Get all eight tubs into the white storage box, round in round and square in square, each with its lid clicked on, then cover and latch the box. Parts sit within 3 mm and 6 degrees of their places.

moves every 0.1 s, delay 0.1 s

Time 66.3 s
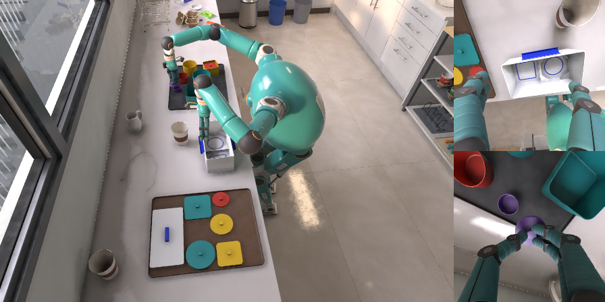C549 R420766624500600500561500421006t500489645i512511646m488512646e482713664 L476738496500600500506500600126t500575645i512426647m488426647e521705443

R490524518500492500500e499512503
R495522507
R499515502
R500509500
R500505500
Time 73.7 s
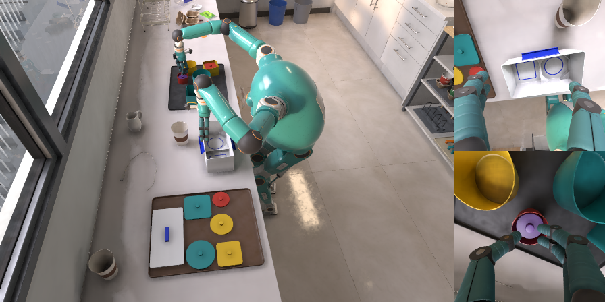C549 R429774663499600500559500419026t500478645i512521646m488521647e499716689 L476738496500600500506500600126t500575645i512426647m488426647e521705442

hold
hold
hold
B500501502
B501504507
B501508515
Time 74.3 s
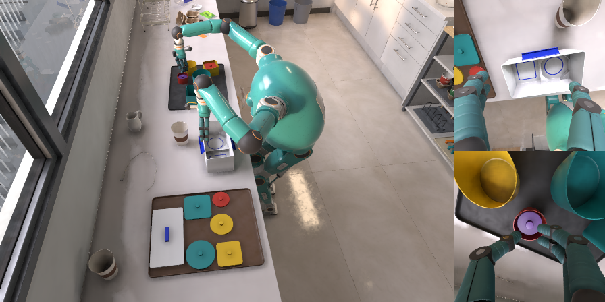C549 R428772662500600500559500419026t500478645i512521646m488521647e497716687 L476738496500600500506500600126t500575645i512426647m488426647e522705441

B501512524
B502515532
B503519539
B503523545
B503526551
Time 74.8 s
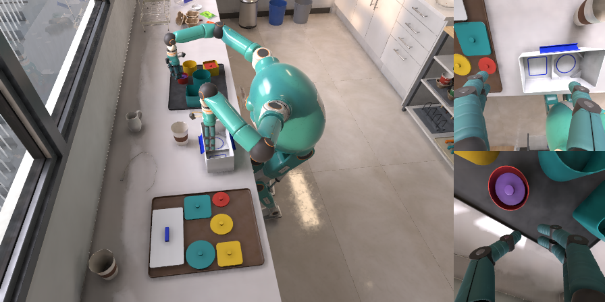C549 R419772641500600500567500425026t500478645i512521646m488521647e486716674 L483738480500600500496500600126t500575645i512426647m488426647e533705431

B502528557
B502531563
B503533568
B504535571
B503537573
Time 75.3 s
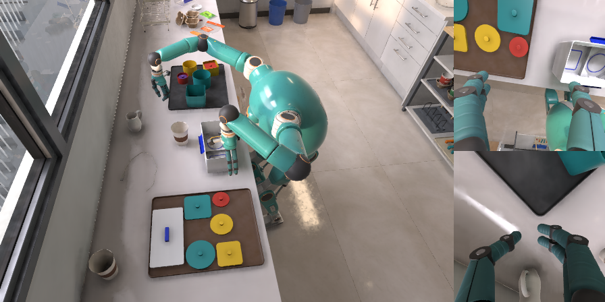C549 R406772589500600500582500442026t500478645i512521646m488521647e464716636 L504738446500600500474500596126t500575645i512426647m488426647e564705410

B503538575
B503538577
B503538577
B503538577
B503537575
